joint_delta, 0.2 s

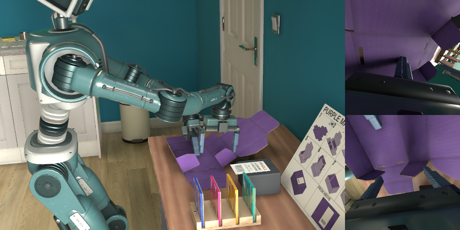R joints 69 17 -81 66 76 -88 -44, 522 -96 843, -11 0 -99, 99 3 -11, 110. L joints 50 32 -77 78 96 -48 29, 470 39 775, 1 -67 -75, 0 -75 67, 0. Torso joints 415. Base. Camera 152 -1653 1520, 13 94 -32, 99 -15 -5

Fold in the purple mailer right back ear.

R497526497561513484534500 L492486489474490502495501 B500500500
